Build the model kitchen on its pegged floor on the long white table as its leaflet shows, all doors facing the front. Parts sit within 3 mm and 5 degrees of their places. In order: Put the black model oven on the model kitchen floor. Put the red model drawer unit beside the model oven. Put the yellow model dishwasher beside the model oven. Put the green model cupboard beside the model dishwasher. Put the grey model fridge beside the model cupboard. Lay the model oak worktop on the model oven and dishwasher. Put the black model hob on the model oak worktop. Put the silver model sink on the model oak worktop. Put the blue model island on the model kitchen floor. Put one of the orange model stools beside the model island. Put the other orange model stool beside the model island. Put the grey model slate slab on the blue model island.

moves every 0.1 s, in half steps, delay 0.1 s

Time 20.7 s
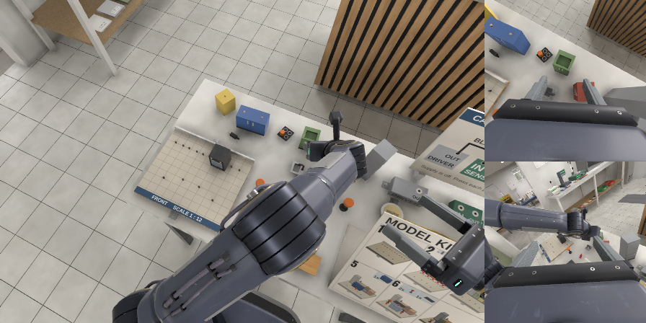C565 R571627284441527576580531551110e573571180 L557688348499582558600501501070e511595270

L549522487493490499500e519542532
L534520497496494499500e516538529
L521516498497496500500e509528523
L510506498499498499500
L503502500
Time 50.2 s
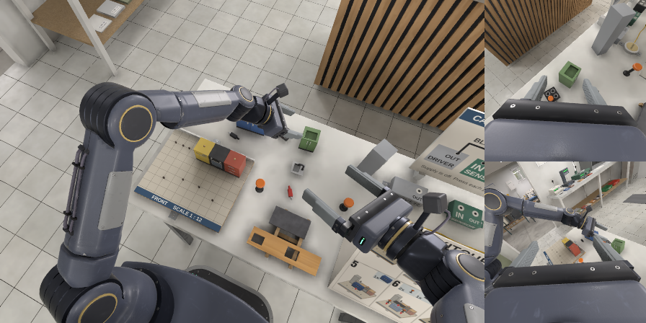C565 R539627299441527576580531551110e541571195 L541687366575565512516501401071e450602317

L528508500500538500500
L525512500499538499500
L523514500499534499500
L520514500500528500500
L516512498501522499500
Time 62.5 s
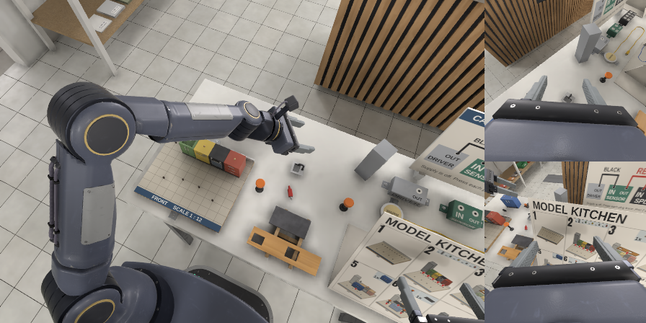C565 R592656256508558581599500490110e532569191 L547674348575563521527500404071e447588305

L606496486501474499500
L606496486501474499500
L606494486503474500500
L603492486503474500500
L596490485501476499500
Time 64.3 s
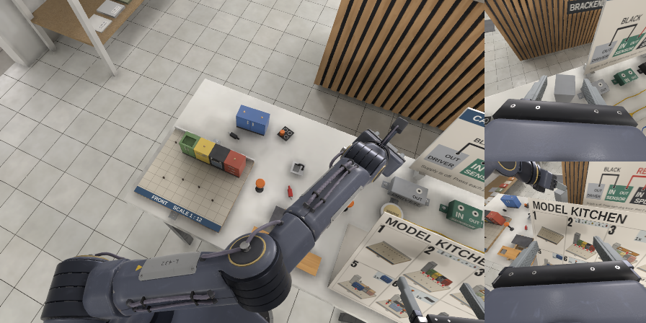C565 R592656256508558581600500490110e532569191 L597673341561562550563501422071e505621259

hold
L496496499
hold
hold
L500506500
L503514503
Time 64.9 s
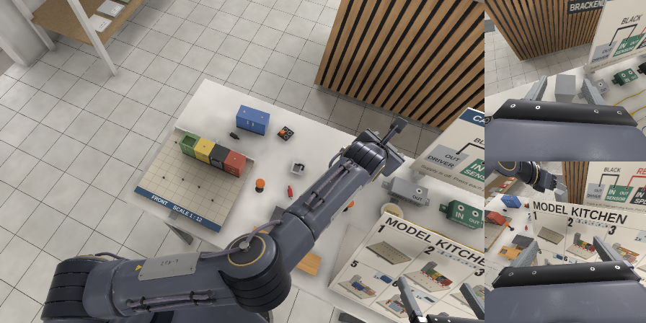C565 R592656256508558581600500490110e531569191 L596673341561562550563501422071e504621259

L507528507
L510538507499500499500
L511542508e511544514
L510536510e511550508
L507528507e510546504
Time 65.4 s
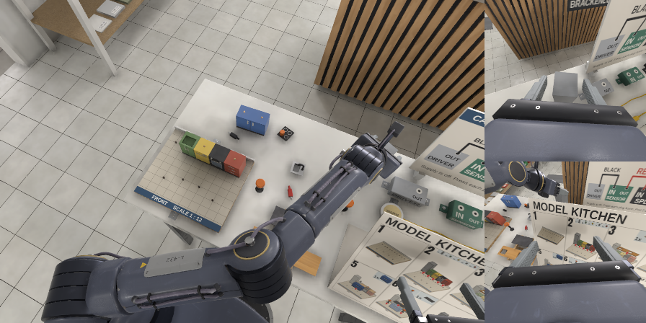C565 R592655256508558581600500490110e531569191 L599681343561562549563500422071e506628262

R496498499 L504524504e507538504
L503514503e504526504
L501508501e501518501
hold
hold
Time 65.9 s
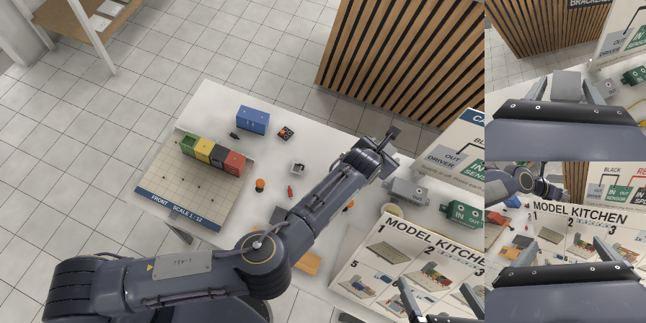C565 R592655256508558581600500490110e531569191 L601687344561562549563500422071e508637263

hold
L496498499500500500464
hold
hold
hold
hold
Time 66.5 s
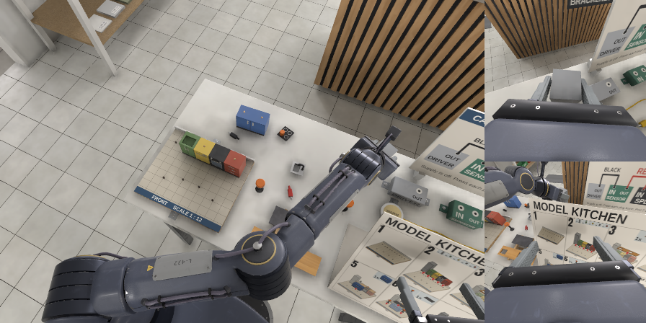C565 R592656256508558581600500490110e531569191 L601687344561562549563500422048e508637263

hold
L499492499
L497482500
L494464500
L490442499501502499500
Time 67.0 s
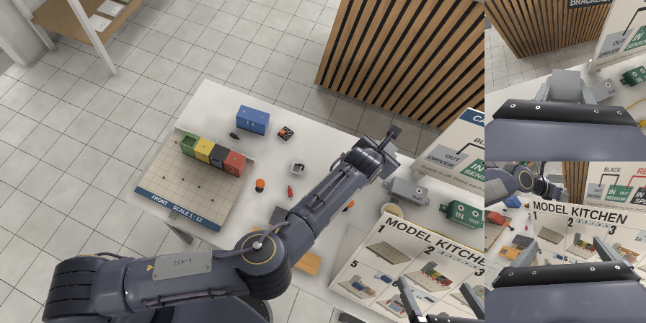C565 R592656256508558581600500490110e531569191 L601685345561562549563500422047e508636263

L476428502501506499500e490446493
L453426508500512500500e479422496
L438436509500518500500e469408503
L436458508500518500500
L449476506500514500500
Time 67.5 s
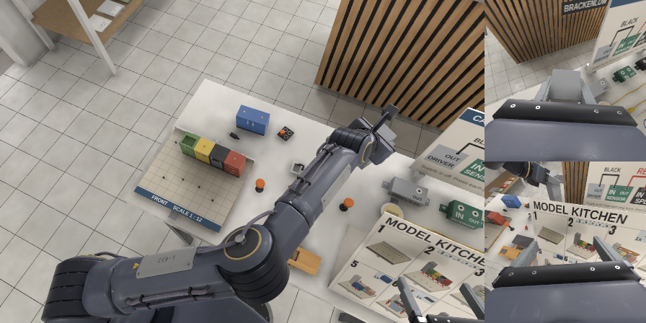C565 R592656256508557581600500490110e531569191 L591669346566562543555500416047e503619262

L465486505500510500500
L479492502500506500500
hold
L496496499
hold
hold
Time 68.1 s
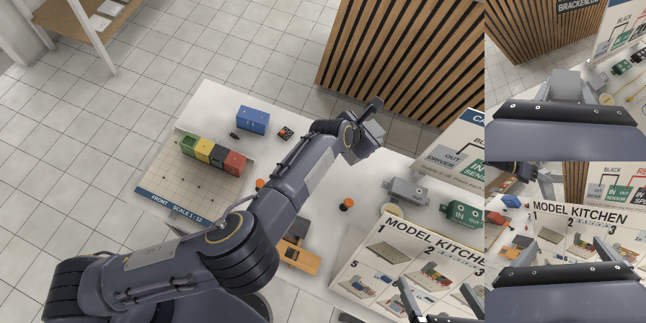C565 R592656256508558581600500490110e531569191 L585667347568562539549500413047e498609265

B499504500
B494514500
B488528500
B483540500
B480548500
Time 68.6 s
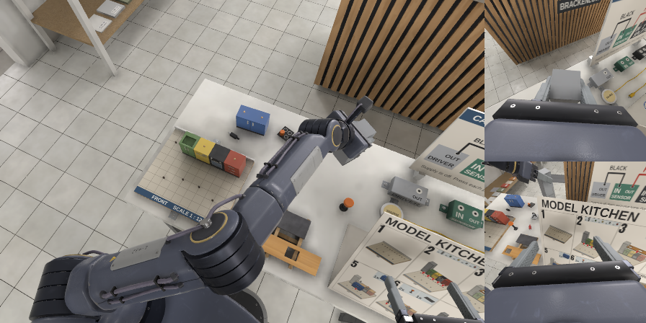C565 R583656257508558581600501490110e524569191 L576667347568562539549500413047e492609265

B478551500
B479549500
B482543500
B487531500
B492517500
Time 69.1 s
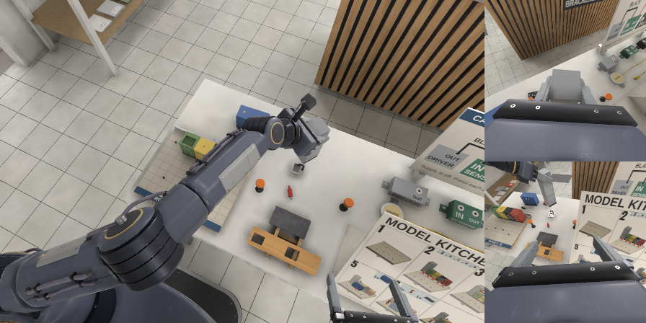C565 R556655258508557581599500490110e498569192 L549666349569562539549500413047e464609266

hold
hold
hold
hold
hold
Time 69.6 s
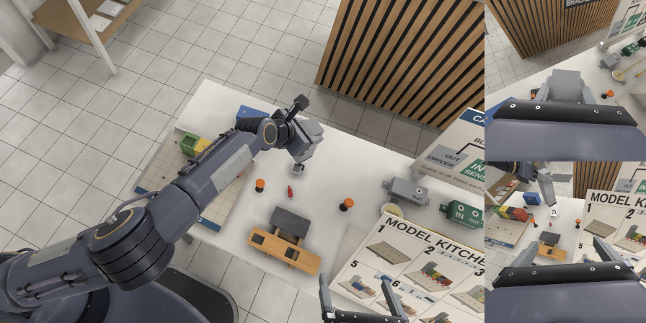C565 R554656258508558581600500490110e493569192 L547667349568562539549500413047e460609266

hold
hold
L496486499
L492472500
L475456503500506500500
L451450508500514500500
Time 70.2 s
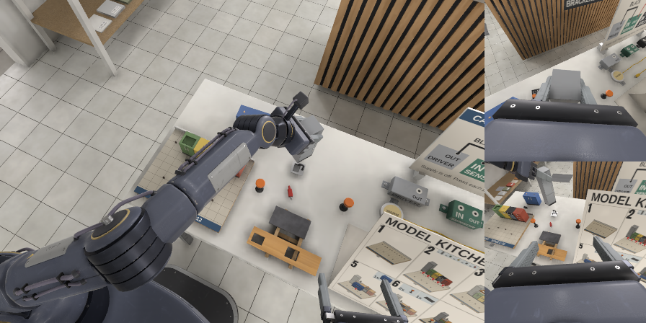C565 R554656258508558581600500490110e493569192 L546664349568562539549500413047e459608266

L420460514500522500500
L400476517500526500500e435434543
L390486518500530500500e433444549
L387492518500532500500e434456553
L388498517499532499500e438468555
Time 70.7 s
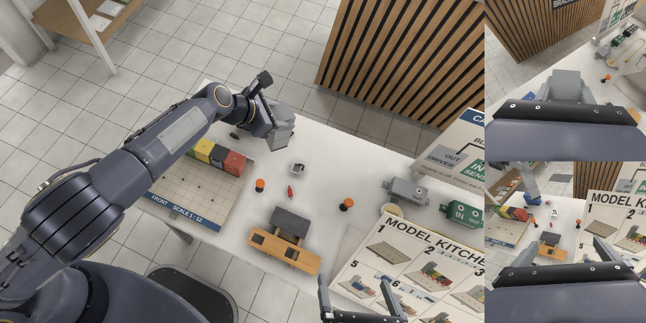C565 R553655258508557581600500490110e493569192 L525656353575562525531501405047e444592275

L388500517500530500500
L387500518500530500500
L384498518500532500500
L384498518499532501500e453500554
L384500518499530501500e458506551
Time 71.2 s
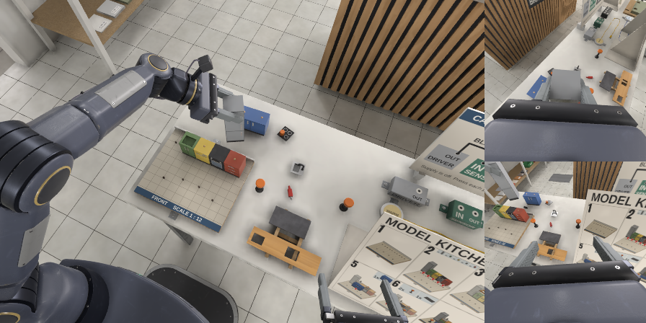C565 R554656258508557581600500490110e493569192 L496656358579561503504501400047e428585289

L386500517500530500500e458510554
L384500518500532500500e457516556
L386506520500532500500e460524558
L388516517500530500500e464530560
L398538513500528500500
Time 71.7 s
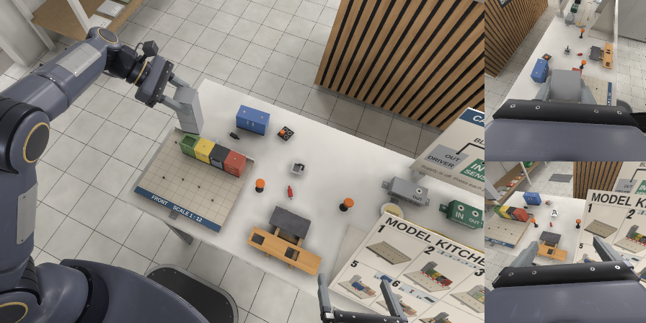C565 R553656258508558581600500490110e493569192 L466656363577562481475501403047e416588302

L418560507499526501500
L455574501499518501500
L486576495500510500500
L504566490
L508552491e519526512
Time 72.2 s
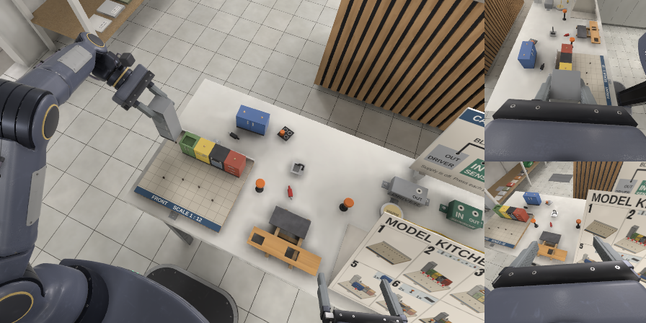C565 R553655258508558581600500490110e493569192 L449672365571561466457500410047e412598315

L507532493
L504520496
hold
L499502499
hold
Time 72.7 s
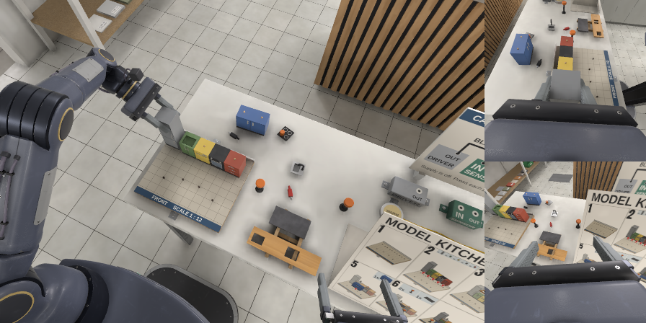C565 R553655258508558581600500490110e493569192 L451681363571562466457500410047e415602317

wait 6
L500496497
hold
L500498497
hold
hold
hold
L503498497
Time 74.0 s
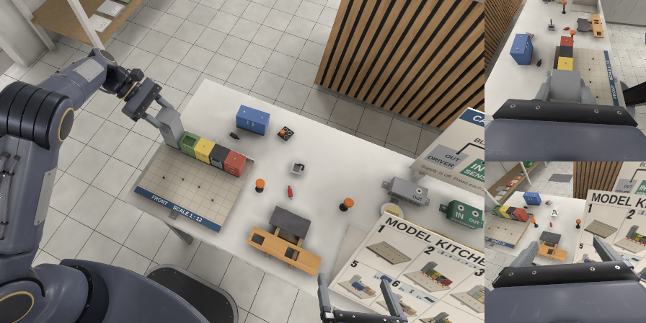C565 R553655258508558581600500490110e493569192 L452681363571562466457500410047e415602317

L507498496
L507500496
L504502496
hold
L499500499
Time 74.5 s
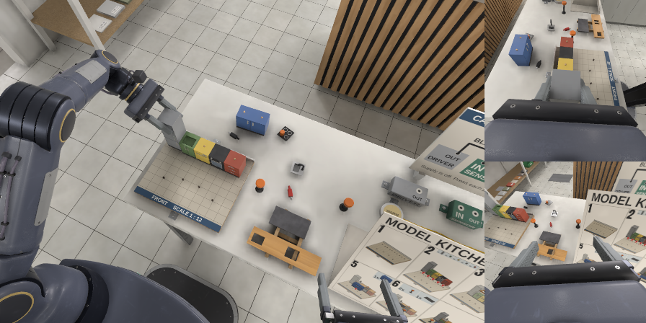C565 R553655258508558581600500490110e493569192 L453682362571562466457500410047e416602317

L497504500
L497506500
L499506499
L499506499
L499506499
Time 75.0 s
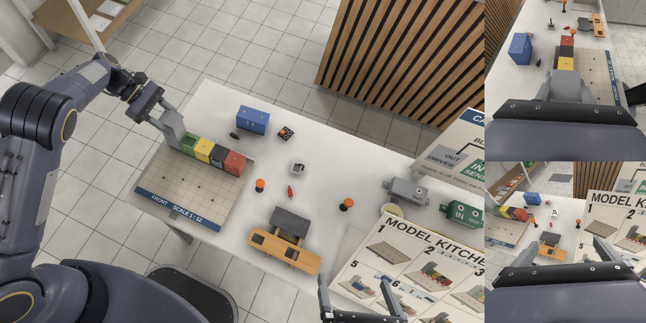C565 R553655258508558581600500490110e493569192 L453683363571562466457500410047e416603317

L499504499
hold
hold
hold
hold
hold
L499498499
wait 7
R499498499500500500460 L499498499500500500512
R499498499500500500460
R499498499500500500460
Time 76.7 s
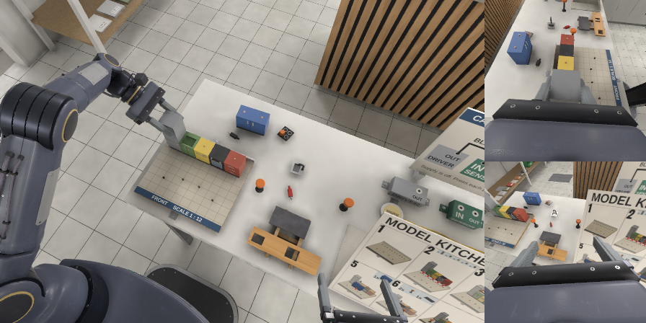C565 R553655258508558581599500490110e493569192 L453684363571562466457500410047e416604318

hold
R499498499500500500466
hold
hold
hold
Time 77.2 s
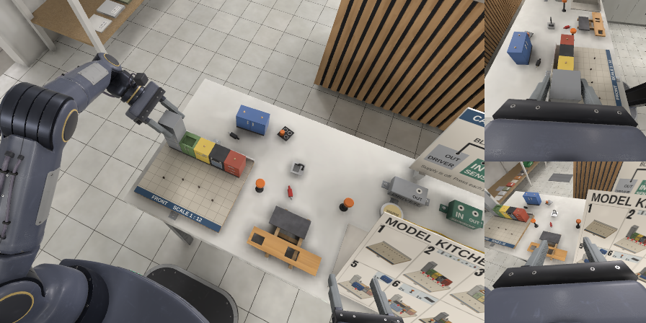C565 R553655258508558581599501490070e493569192 L453684363571562466457500410059e416604318

R497500497 L499498499
R494506500500496500500 L494490500
R492512506497492500500 L486476503
R487522510494484500500 L475452509
R482532513493476499500 L463438509500494500500
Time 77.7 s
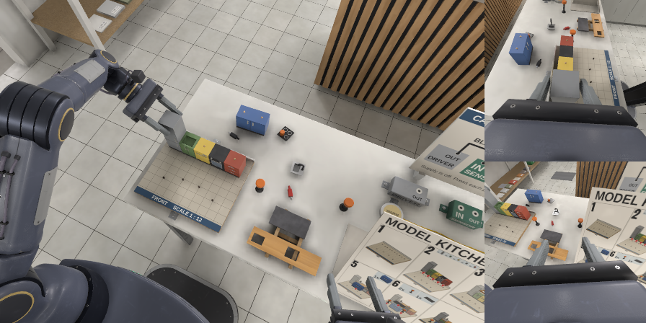C565 R552657259504559581600500494066e495569193 L451681363571562466457500410059e415602317

R478542517490470499500 L443442504499480499500
R475548520490466499500 L428456497499468499500e464450468
R472548520490464499500 L425472494500462497500
R472552520489464497500 L428482491500460497500
R475550520487464496500 L428490491499462499500
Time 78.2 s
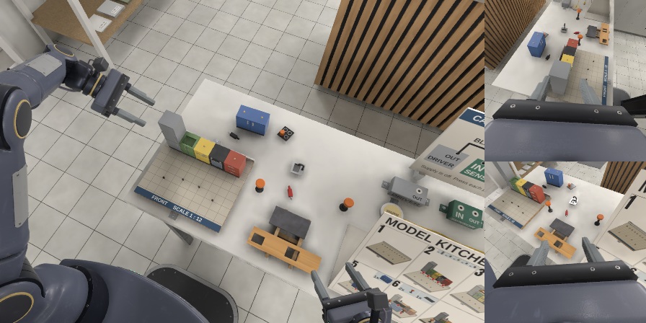C565 R546670264482566573597500524066e507572200 L435669364578560485480501402059e406591311

R475550520489464494500 L429492490500462500500
R475550520489464494500 L429494490500462500500
R475550517489466494500 L428494488501462499500e470472468
R478550517490466493500 L429496490501462499500
R478550517491466494500 L429496490499462499500
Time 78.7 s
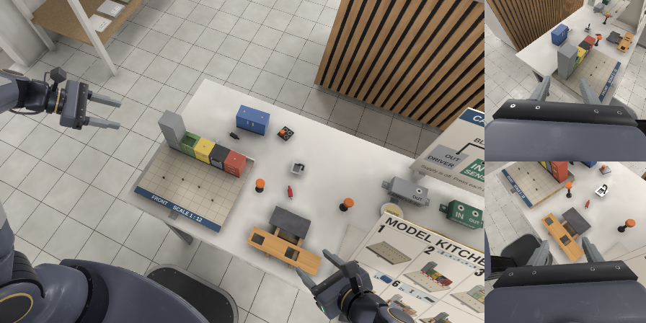C565 R540684270464574556584500554066e520577209 L416667361579559514516501401059e396581301

R479550519493466493500 L428494491499462499500
R478550520491464492500 L426496490501462499500
R478548517491466492500 L428496488501462499500
R479546516493466490500 L428496488500462500500e473482465
R483540514494470492500 L438494489500466500500
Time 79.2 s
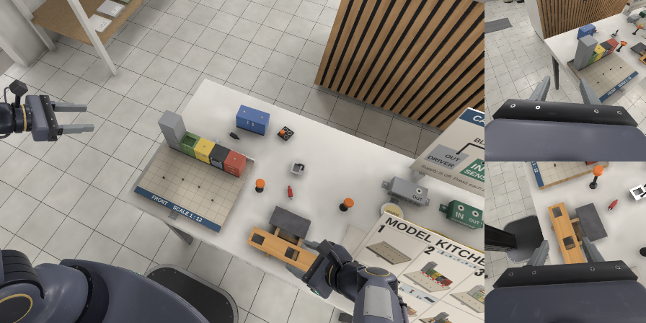C565 R534697275453581536562500578066e530585221 L397666359570558541550500413059e386575292

R487536513496474493500 L445496491501472499500
R487528510497480494500 L455498492501478499500
R490520507497486494500 L465498493500482500500
R493514504499490496500 L477496495500488500500
R497508500500494497500 L486498497500492500500
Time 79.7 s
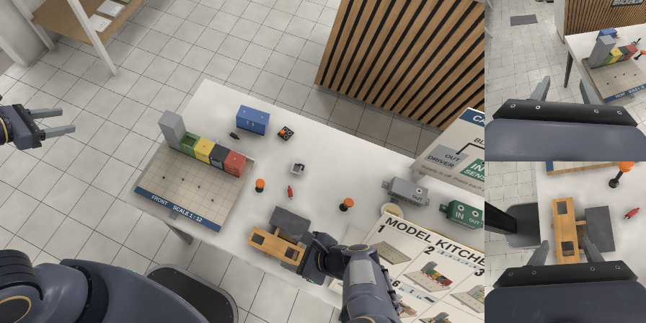C565 R531706278452584524545500589066e533590231 L385666357560557556568500427059e380572285

hold
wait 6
R500500500
R501500499
hold
hold
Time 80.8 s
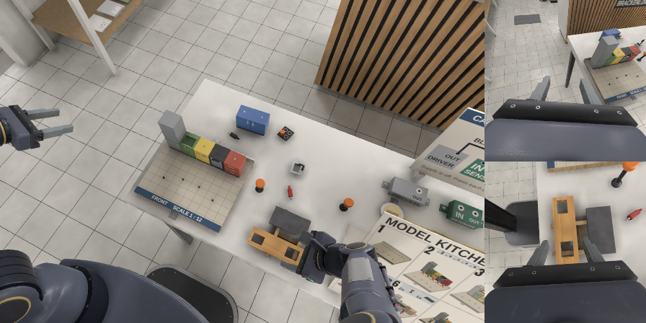C565 R531707279452585523543500590066e533590232 L384666357558557557570500429059e379572284

hold
R496504501
R493510502
R489518506
R487522507
R487522504500498500500
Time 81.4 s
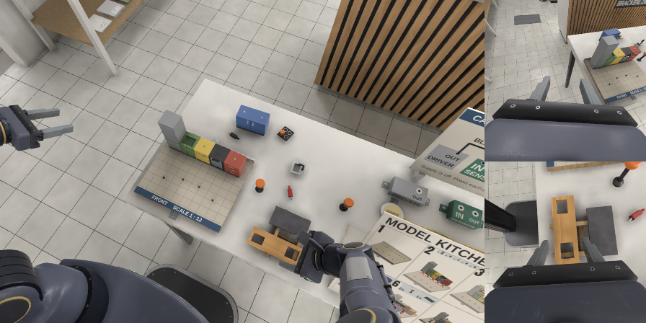C565 R530709279452585523544500590066e534592233 L384666357558557557570500428059e379572284

R489516503
R493512502
R494506500
hold
hold
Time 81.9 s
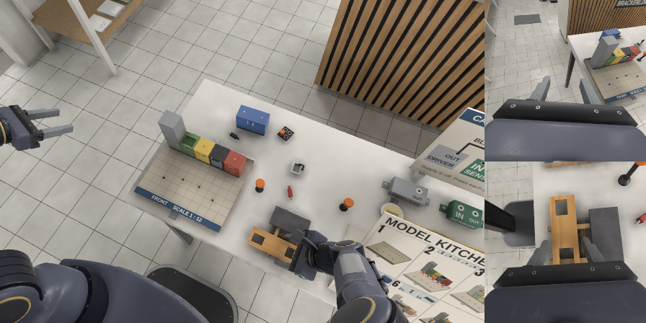C565 R528713281452585523543500590066e536594236 L384666357558557557570500428059e379572284

hold
R500500500500500500474
hold
hold
R500498497
hold
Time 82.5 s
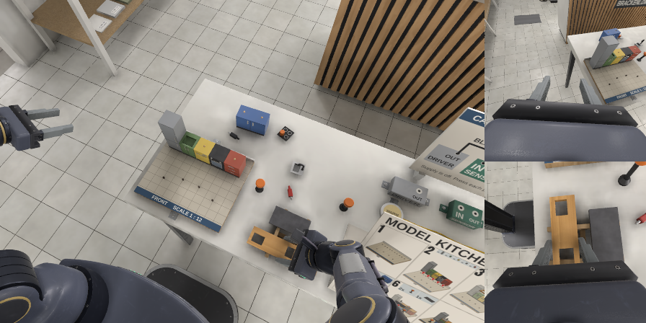C565 R528713281452585523543500590051e536595236 L384666357558557557570500428059e379572284

hold
R499492499
R499482499
R499464499 L497498497
R497444500
R492426509
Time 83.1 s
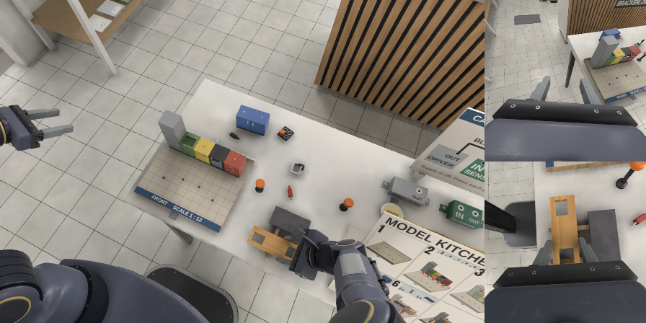C565 R528709281452585523543500590051e534592234 L384666357558557557570500428059e379572283

R481414526
R467422546
R453438566500500500500
R443462576
R439480583
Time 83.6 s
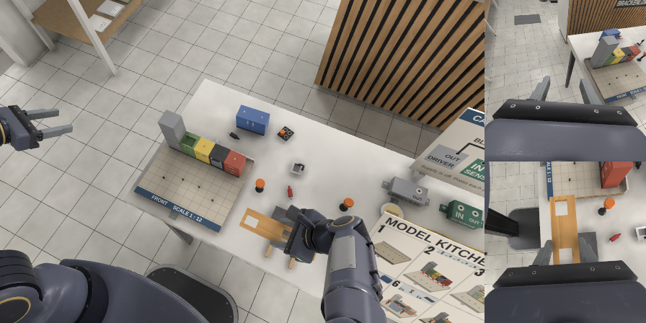C565 R521690290452585522543500590051e524582231 L383666357558557557570500429059e379572283

R437490587
R437496587
R439498583
R439498583
R437498584
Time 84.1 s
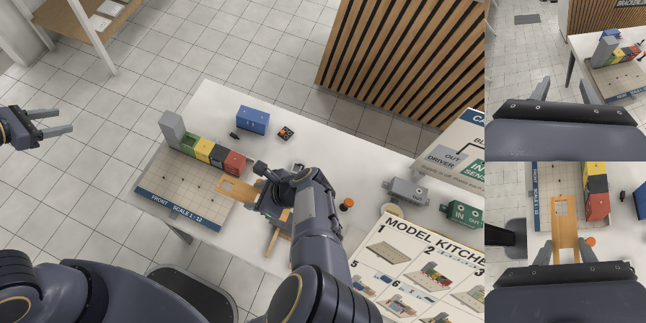C565 R505688313452585522543501590051e519585244 L383666357558557557570500429059e379572283

R439498583
R439500583
R439502583
R446504576
R451508567
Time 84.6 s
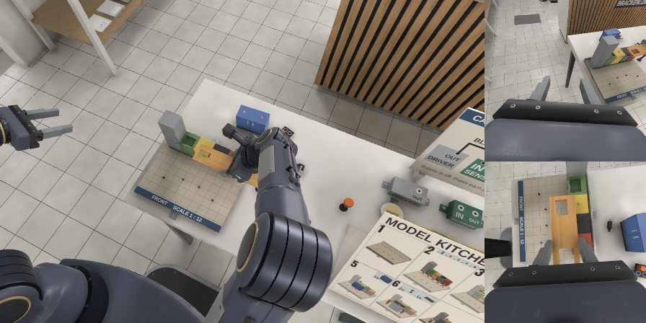C565 R488688336452585522543501590051e511591261 L383666357558557557570500429059e379572283

R461514551
R471518533
R480520520
R490516507
R497510500
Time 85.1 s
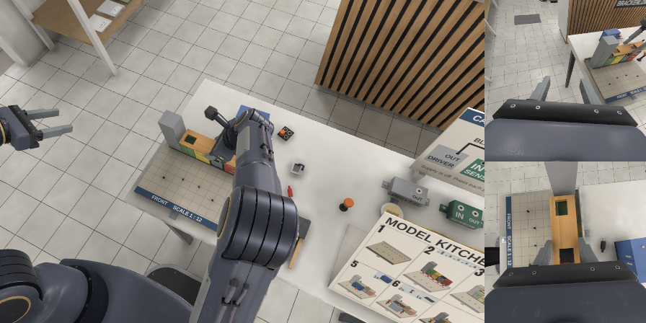C565 R478692349452585522543500590051e504598271 L383666357558557557570500429059e379572283

hold
R501500499
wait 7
R501498496
hold
hold
